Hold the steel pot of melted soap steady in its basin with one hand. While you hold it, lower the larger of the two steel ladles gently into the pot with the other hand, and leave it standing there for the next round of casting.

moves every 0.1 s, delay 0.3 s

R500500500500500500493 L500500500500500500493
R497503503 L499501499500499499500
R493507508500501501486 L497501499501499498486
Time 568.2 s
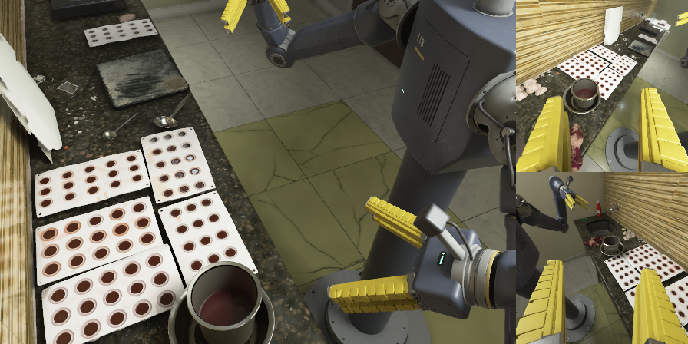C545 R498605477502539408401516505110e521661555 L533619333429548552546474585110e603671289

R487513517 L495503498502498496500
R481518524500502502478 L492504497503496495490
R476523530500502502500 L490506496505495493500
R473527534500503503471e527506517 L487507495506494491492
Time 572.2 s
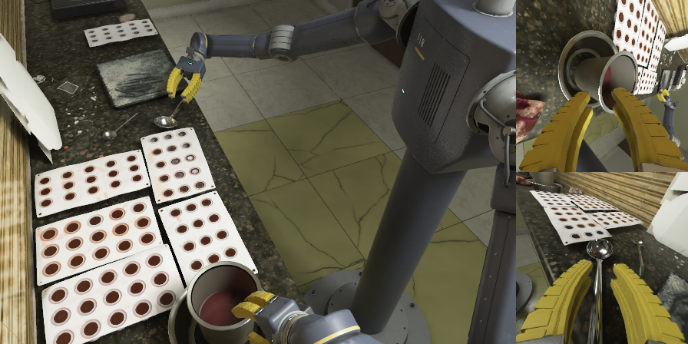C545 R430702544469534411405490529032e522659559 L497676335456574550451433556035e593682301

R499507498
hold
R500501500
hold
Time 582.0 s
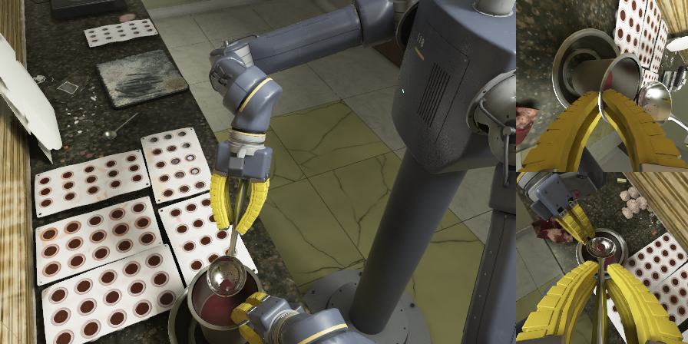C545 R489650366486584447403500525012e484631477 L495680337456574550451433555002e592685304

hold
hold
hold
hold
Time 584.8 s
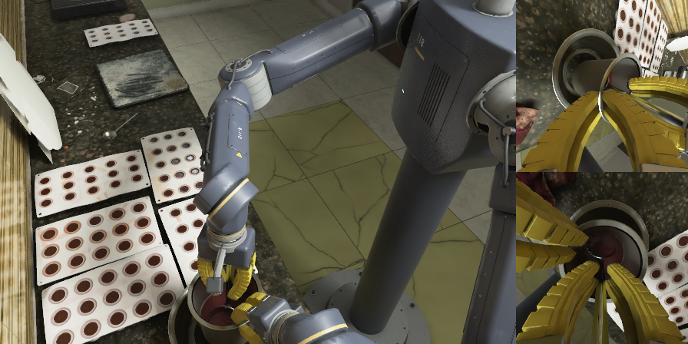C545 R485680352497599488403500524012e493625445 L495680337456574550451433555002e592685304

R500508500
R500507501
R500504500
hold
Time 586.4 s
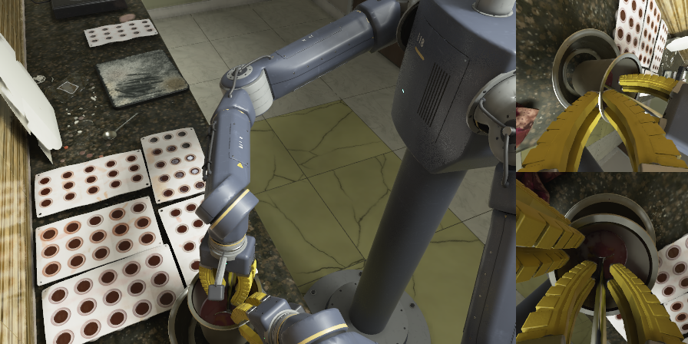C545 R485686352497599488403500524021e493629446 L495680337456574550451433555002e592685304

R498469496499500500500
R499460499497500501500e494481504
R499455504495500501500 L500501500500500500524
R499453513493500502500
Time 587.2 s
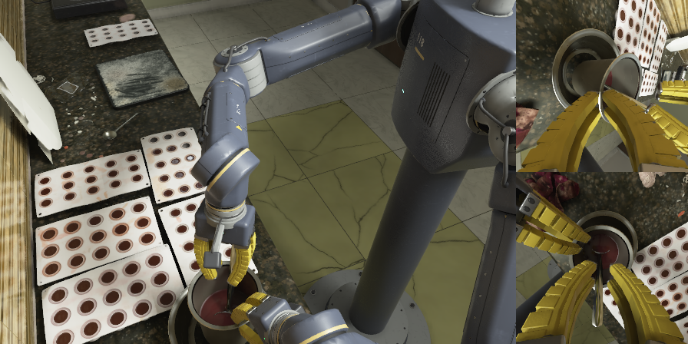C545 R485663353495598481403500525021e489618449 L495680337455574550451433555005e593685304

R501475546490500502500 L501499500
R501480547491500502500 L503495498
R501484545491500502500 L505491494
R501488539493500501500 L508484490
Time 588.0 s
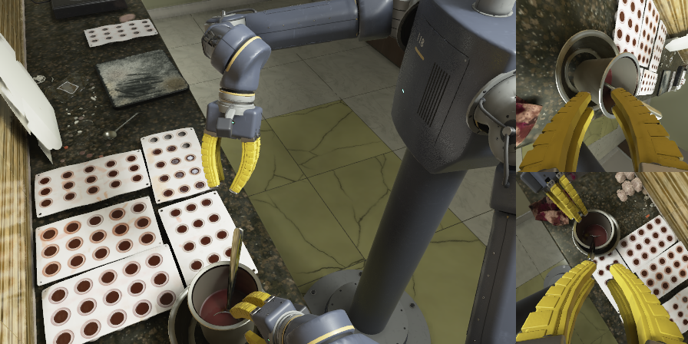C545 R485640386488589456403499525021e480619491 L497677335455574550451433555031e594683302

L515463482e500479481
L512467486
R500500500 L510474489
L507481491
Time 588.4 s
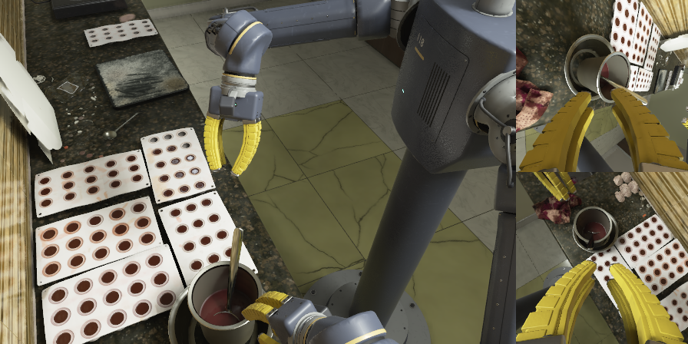C545 R486638393487587452403500525021e481622499 L503664328455574550451433555031e596675293

L505487495
L502494497
L501498499
hold
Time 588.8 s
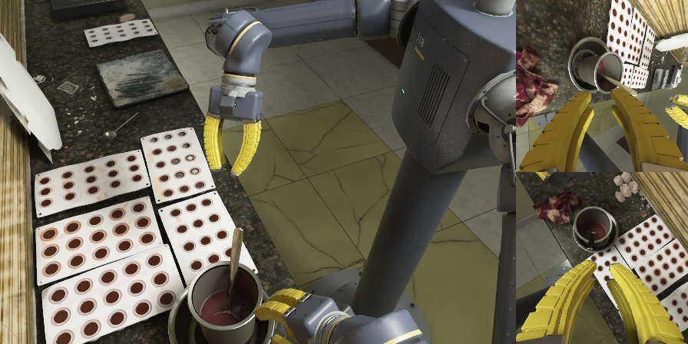C545 R485638393487587452403500525021e481622499 L508652323455574550451433555031e596668288

hold
hold
hold
hold
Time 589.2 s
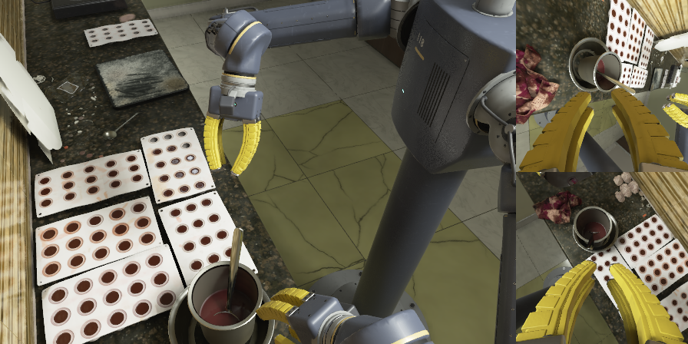C545 R485638393488587452403500525021e481622499 L508651322456574550451433555031e596667287

hold
hold
hold
hold
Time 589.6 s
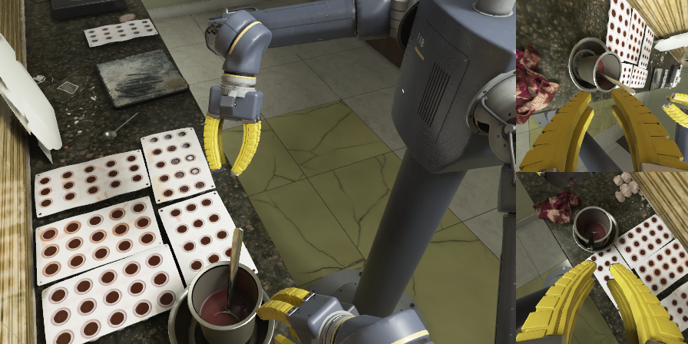C545 R485638393488587452403500525021e481622499 L508651322456574550451433555031e596667287

hold
hold
hold
hold
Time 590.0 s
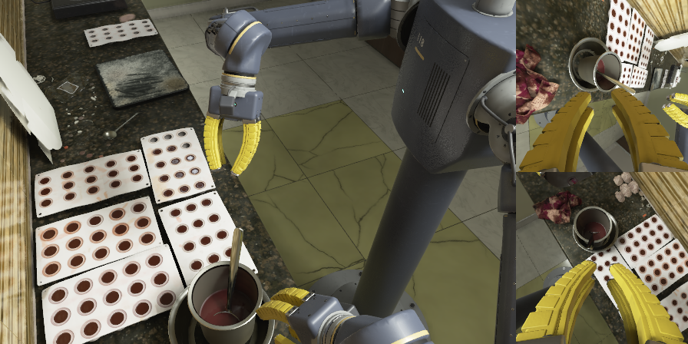C545 R485638393488587452403500525021e481622499 L508651322456574550451433555031e596667287

hold
hold
hold
hold
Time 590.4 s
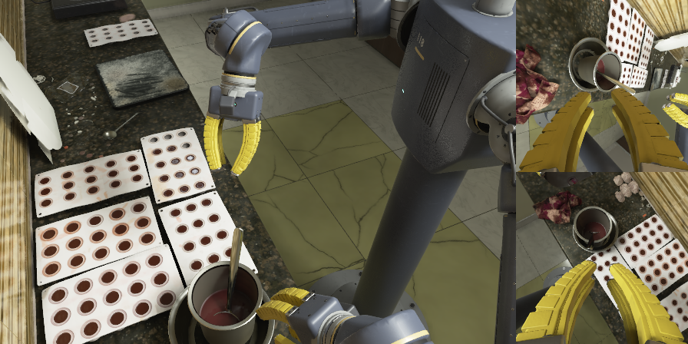C545 R485638393488587452403500525021e481622499 L508651322456574550451433555031e596667287

done
